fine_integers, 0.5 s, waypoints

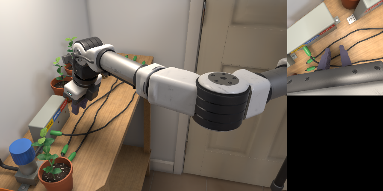R 877 41 78, 30 -10 -95, -35 -94 -1, 25. Camera 563 657 626, 14 -78 -60, -98 -18 0
87738,4095,7802,30065,-5517,4917,2462

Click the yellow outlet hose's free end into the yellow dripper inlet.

81312,-14218,8083,26018,-14164,4312,2462
